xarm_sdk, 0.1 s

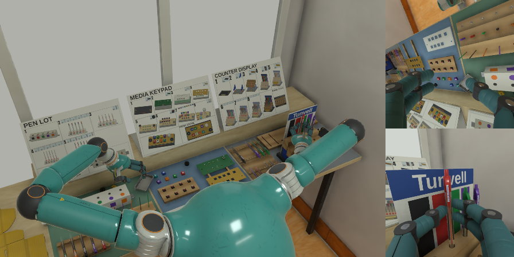R 416 -669 198, 77 -64 3, -64 -77 -1, 6, tips 0 -13 145, 12 10 147, -12 11 146. L 421 160 235, 1 -50 -86, 34 82 -47, 50, tips 0 34 145, 12 -33 147, -12 -32 146. Base. Camera -542 394 1259, 69 -35 -63, -45 -89 0
right.set_servo_cartesian([416.2, -669.4, 198.4, -12.0, -88.2, 152.5])
right.set_gripper_position(42)
right.move_thumb(0.0, -12.6, 145.4)
right.move_index(11.5, 10.5, 146.6)
right.move_middle(-11.5, 11.1, 145.7)
left.set_servo_cartesian([421.3, 160.2, 235.0, -151.5, 10.1, 163.1])
left.set_gripper_position(334)
left.move_thumb(0.0, 34.0, 145.2)
left.move_index(11.5, -32.9, 146.6)
left.move_middle(-11.5, -32.5, 146.2)
base.move(0.0, 0.0, 0.0)

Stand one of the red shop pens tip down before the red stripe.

right.set_servo_cartesian([417.3, -670.2, 193.6, -13.4, -88.2, 153.8])
right.set_gripper_position(0)
right.move_thumb(0.0, -6.2, 142.9)
right.move_index(11.5, 5.2, 144.6)
right.move_middle(-11.5, 6.9, 144.5)
left.set_servo_cartesian([421.4, 160.2, 235.0, -151.5, 10.1, 163.1])
left.set_gripper_position(335)
left.move_thumb(0.0, 33.7, 145.4)
left.move_index(11.5, -32.3, 146.5)
left.move_middle(-11.5, -32.8, 146.3)
base.move(0.0, -0.1, 0.0)
